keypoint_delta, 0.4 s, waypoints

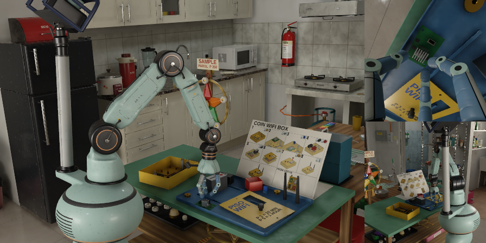R 74 742 1583, -8 99 -10, 61 13 78, 29, tips 0 -40 147, 12 7 147, -12 7 147. Base. Camera 804, -1 26 97, 100 5 0

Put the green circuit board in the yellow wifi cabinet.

R502536500501501503496500496i500500501m500500500 B500500500
